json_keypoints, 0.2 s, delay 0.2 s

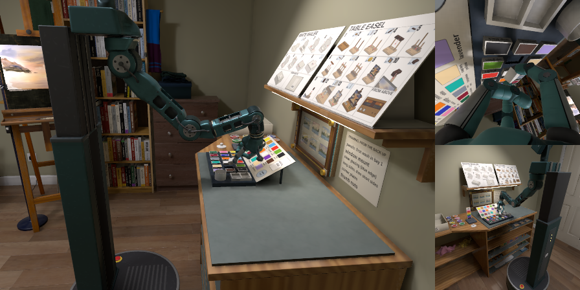R 543 50 896, -41 42 -81, -85 17 51, 34, tips 0 30 107, 21 12 153, -19 11 154. Base. Camera 294 -1091 1361, 12 94 -32, 99 -12 3
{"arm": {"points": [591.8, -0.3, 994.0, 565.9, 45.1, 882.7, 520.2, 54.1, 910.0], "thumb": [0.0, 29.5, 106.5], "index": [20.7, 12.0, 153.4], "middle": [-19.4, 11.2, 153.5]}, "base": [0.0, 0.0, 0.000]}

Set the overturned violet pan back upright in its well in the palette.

{"arm": {"points": [556.4, -26.6, 1038.0, 546.3, -3.0, 919.1, 517.4, 20.3, 932.7], "thumb": [0.0, 29.9, 106.6], "index": [14.2, 8.1, 150.8], "middle": [-11.9, 6.8, 150.2]}}
